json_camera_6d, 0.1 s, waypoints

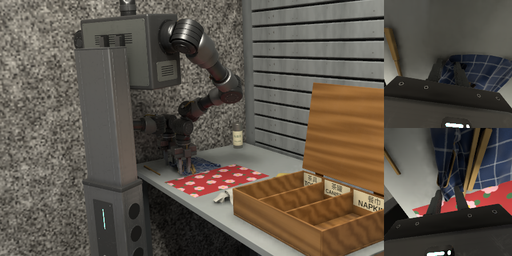R -35 197 2063, 3 97 26, 89 -14 43, 30. L -107 171 2232, 6 98 21, 89 -14 44, 30. Base. Camera 639, -6 -98 -21
{"right": {"position": [-0.035, 0.197, 2.063], "rotation": [-0.453, -0.220, 0.864, 0.891, -0.140, 0.432], "gripper": 0.030}, "left": {"position": [-0.107, 0.171, 2.232], "rotation": [-0.455, -0.162, 0.876, 0.889, -0.144, 0.435], "gripper": 0.030}, "base": [0.000, 0.000, 0.000]}

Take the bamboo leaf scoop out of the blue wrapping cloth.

{"right": {"position": [-0.035, 0.199, 2.064], "rotation": [-0.452, -0.221, 0.864, 0.891, -0.141, 0.431], "gripper": 0.030}, "left": {"position": [-0.107, 0.171, 2.232], "rotation": [-0.450, -0.167, 0.878, 0.891, -0.145, 0.429], "gripper": 0.030}, "base": [0.000, 0.000, 0.000]}
